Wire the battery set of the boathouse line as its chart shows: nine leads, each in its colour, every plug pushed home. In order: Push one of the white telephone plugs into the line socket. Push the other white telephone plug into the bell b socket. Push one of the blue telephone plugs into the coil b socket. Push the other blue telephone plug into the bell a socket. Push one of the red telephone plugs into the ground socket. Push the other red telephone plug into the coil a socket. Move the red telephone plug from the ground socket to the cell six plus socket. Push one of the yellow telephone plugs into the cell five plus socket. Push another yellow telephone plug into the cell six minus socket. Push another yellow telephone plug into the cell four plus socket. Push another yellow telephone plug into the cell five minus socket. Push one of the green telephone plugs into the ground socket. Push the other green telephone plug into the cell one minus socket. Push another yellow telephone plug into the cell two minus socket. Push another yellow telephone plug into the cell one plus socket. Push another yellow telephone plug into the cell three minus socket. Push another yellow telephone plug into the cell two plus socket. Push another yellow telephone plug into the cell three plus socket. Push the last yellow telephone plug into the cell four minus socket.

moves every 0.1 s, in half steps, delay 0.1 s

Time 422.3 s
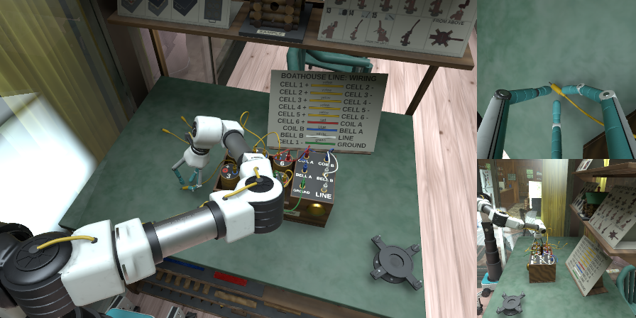C552 R447738411466594500594534499022t500483700i515509699m485509700e505642333

R492528500
R496522499
R497516497
hold
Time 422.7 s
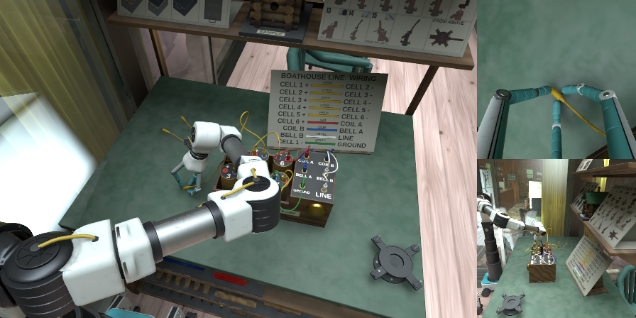C552 R446744412466594500594534499022t500483700i515509699m485509700e504645334

Rt500499500
hold
hold
Ri497498501m504499501
hold
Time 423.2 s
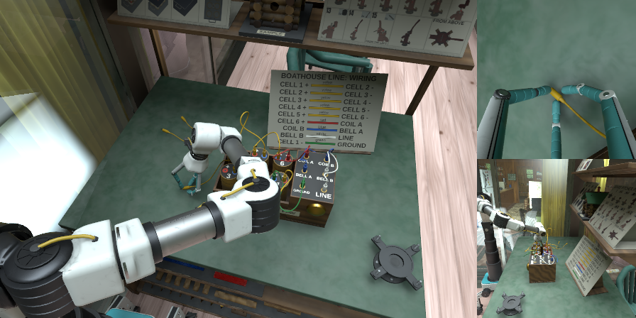C552 R446744412466594500594534499022t500482700i515508699m485508699e504645334

Ri496499501m504499501
Ri496499501m505499501
Ri495499500m506499500
Ri494499499m506500499
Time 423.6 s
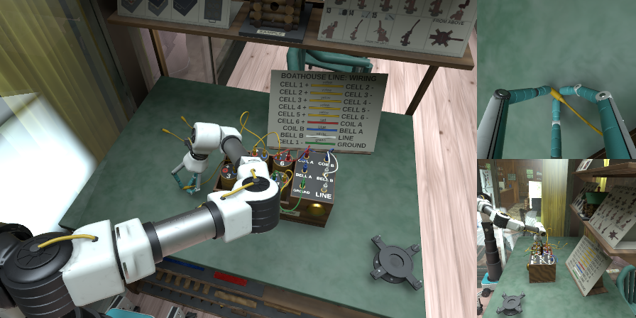C552 R446744412466594501594534499016t500482700i511506700m489506700e504645334

hold
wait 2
Rt500505500i499500499m501501499
Ri500501499m500501499
Rt500505500i501502499m499502499
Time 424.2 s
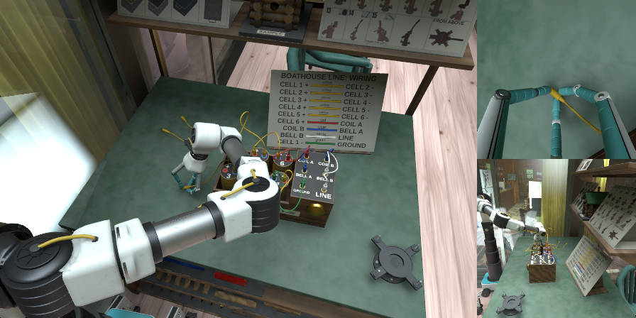C552 R446744412466594501594534499014t500483700i510506700m490506700e504645334

Rt500505500i499501499m500501499
Rt500505499i498499499m502499499
Ri497497499m504497499
R500504497t500504498i495496499m505496499
Rt500503498i495495499m505495499
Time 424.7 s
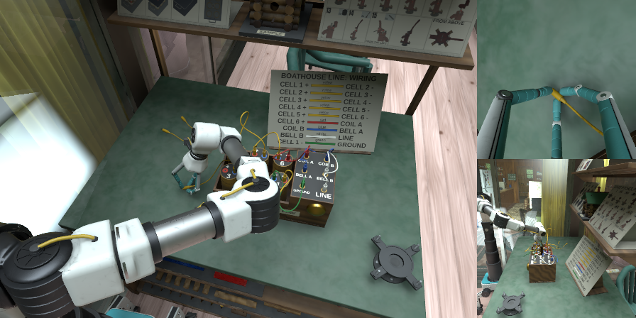C552 R446744412466594501594534499014t500485700i511507699m489507699e504645334

Rt500502498i495495499
hold
hold
Rt500504500i495498498m505497499
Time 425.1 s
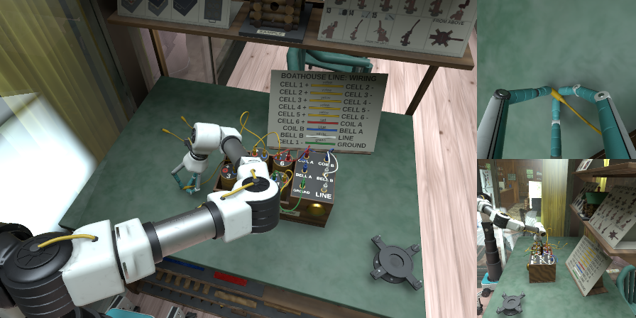C552 R446744412466594501594534499013t500483699i510504700m490505700e504645334

hold
hold
R486484498499498475500t500502499i494498498m506498498
R476468497499498450500t500506498i489495496m511495496
R466460499498498431500
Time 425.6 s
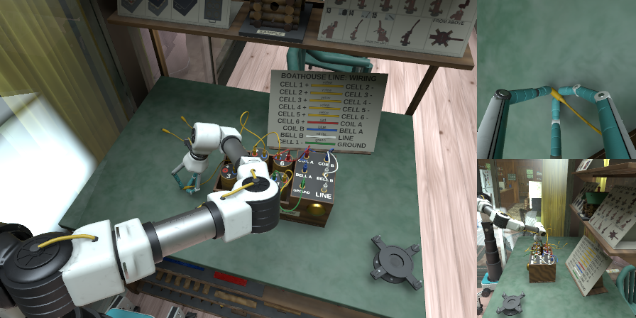C552 R446744411468595500595532499013t500483699i510504700m490505700e503645335

R467466500499500424500
R469478501499502424500t500503499
R469490501501502422500
R469498501501500422500i489497496
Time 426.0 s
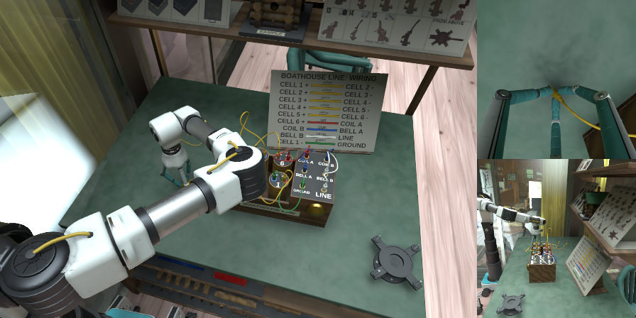C552 R443739411507600499600493499010t500486698i510503699m490504700e495636351

R470502500499500426500e372494616
R479504500500500446500m511497496e402500581
R487508499i490497497e441504544
R489508498
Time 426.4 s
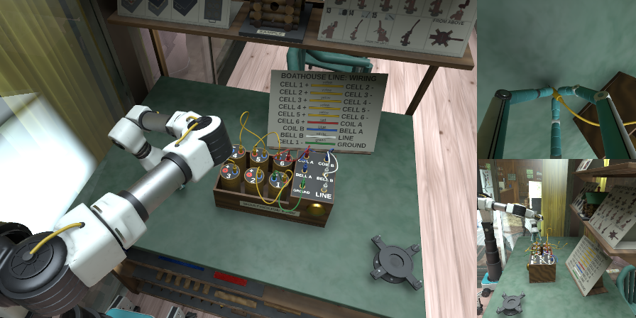C552 R441739412546589499589454499010t500486698i509504699m490504700e475634370

R484508496
R479504497t500502500
R474504498i489497496
R474504498
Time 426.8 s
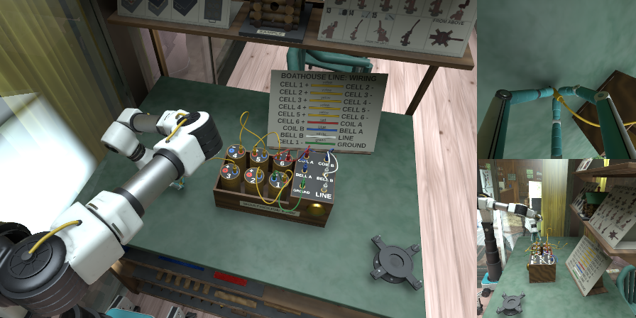C552 R440740412550586500586450499010t500487698i509505700m491505700e471635373

R474502498t500502499i490495496m509495496
R480494498i492496497m508495497
R486484498
R496466499501500511500
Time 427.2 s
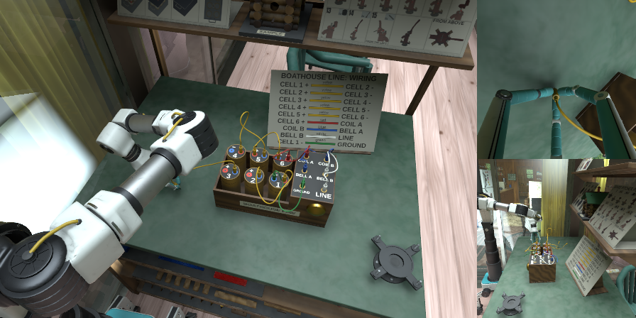C552 R436740412550586500586450499008t500487698i508504699m492504699e469636374

R504454498500500524500t500503499m508497497
R510452498500500533500
R513458498502500534500
R508472500500500524500
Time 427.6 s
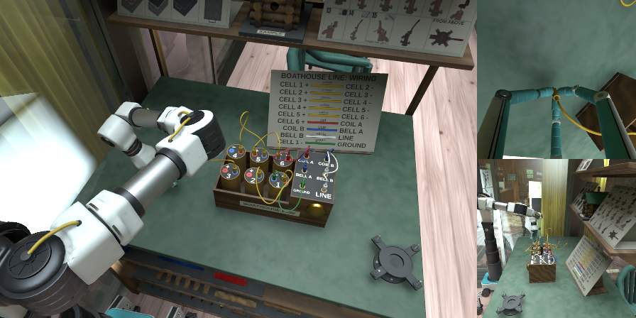C552 R436735412541591500591459499008t500487698i508504699m492504699e476632370

R503484500
hold
hold
hold
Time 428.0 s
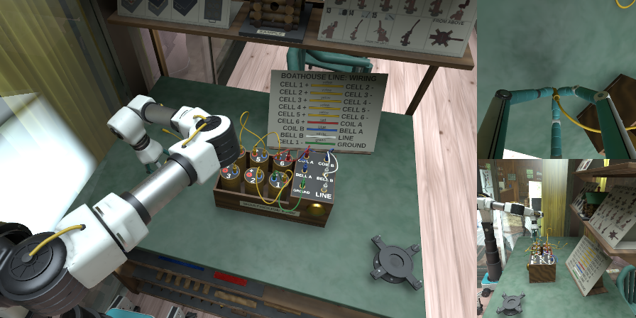C552 R437731412531595500595469499008t500487698i508504699m492504699e482631365

hold
R506472497505516507500
R513442498510532512500i493496498
R524400497515554522500
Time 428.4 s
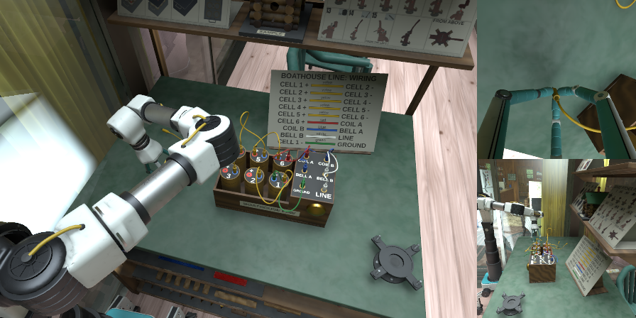C552 R436731412531595499595469498008t500487698i508504699m492504699e483631365

R531376499517570526500
R538358500516582530500
R545356501513590531500
R562364500505596527500e556464421
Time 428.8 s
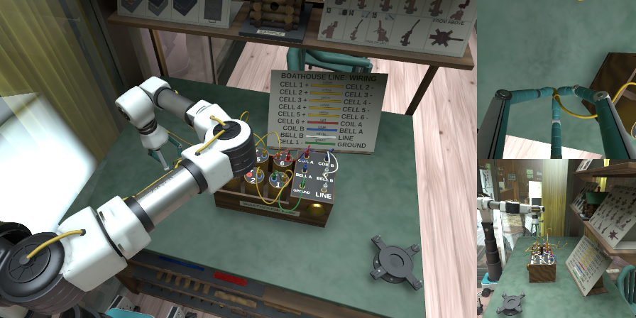C552 R440713412517599500591484461008t500487698i509503699m492504699e493625354

R582378502500600524500e547466424
R608404504491600519500
R625430506485598513500m507496498
R640452506479594505500
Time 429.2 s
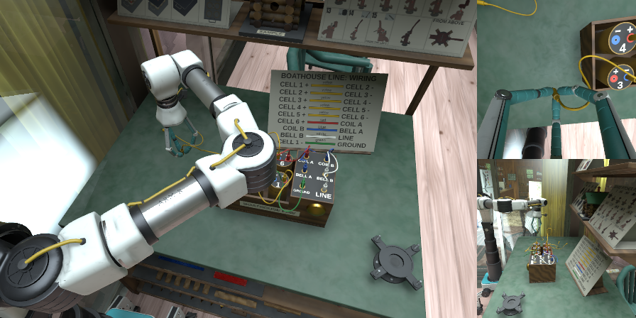C552 R452692412501600497557497418008t500487698i509503699m492504699e502619341

R645466508476590500500
R649476503474586496500
R646482495473582494500
R634494468477570493500
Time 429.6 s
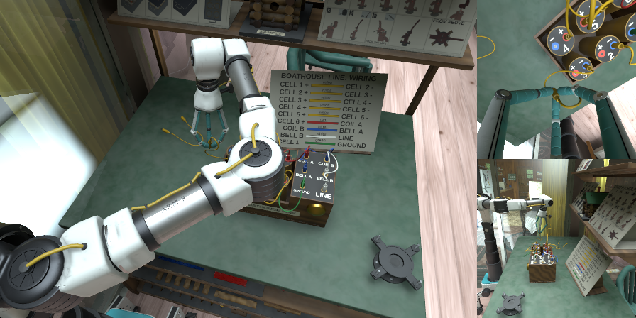C552 R476685413493599485508486401008t500487698i509503699m492504699e504618337

R617508437483554492500e522500455
R594530409490532493500e536510422
R571546402i490496496m510496496
R544562434
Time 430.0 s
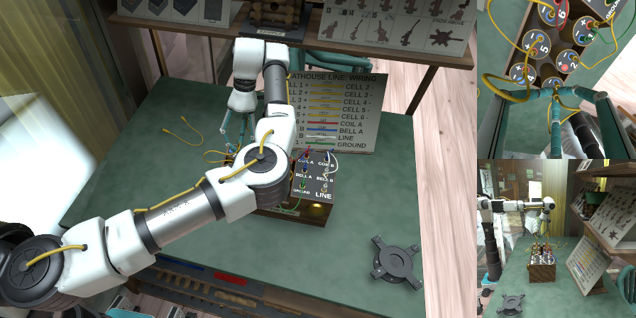C552 R497686405489597477474475407008t500486698i509503699m492503699e507618331

R525564479
R507548507
hold
hold
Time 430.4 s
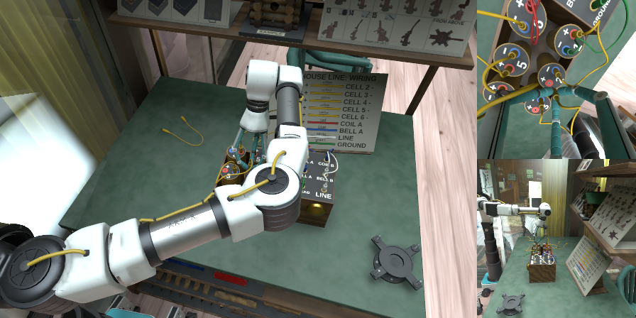C552 R504696397489597476472474408008t500486698i508503699m492503699e510622325

R497498497
hold
hold
hold
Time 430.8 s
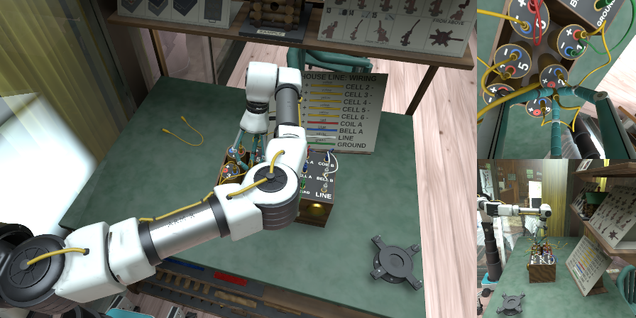C552 R503697398490597477472475408008t500486698i508503699m492503699e509623325

hold
R496502499497500497500t500505499i489496496m511495496
R494508500496500496500i488495496
R494510500t500506498m512494495
R494512500i488494495
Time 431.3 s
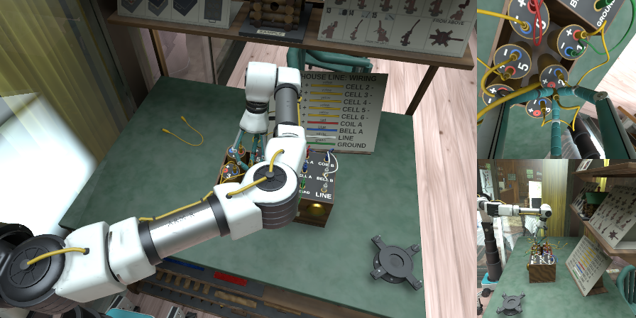C552 R503698398491596475471474408008t500487698i508503699m492503699e509623326

R496510499
R497512497
R497512497
R499512499
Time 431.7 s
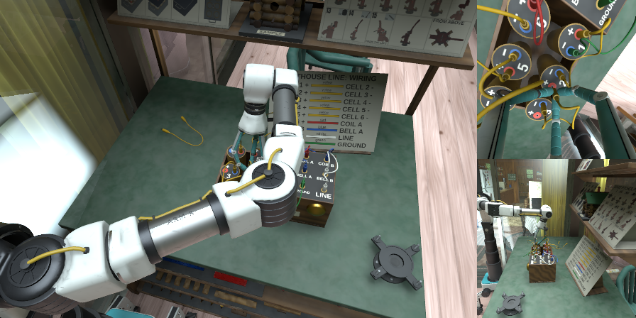C552 R503700398491596475471473408007t500487698i508503699m492503699e509623327

R499508499
hold
hold
hold
